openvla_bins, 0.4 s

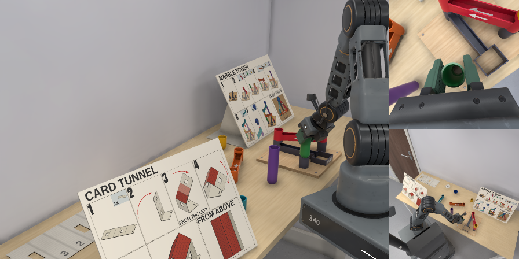R 375 24 1642, -27 47 84, 91 -16 38, 32. Base. Camera 765, 0 -93 -38

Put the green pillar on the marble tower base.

128 133 130 128 128 128 1 128 128 128
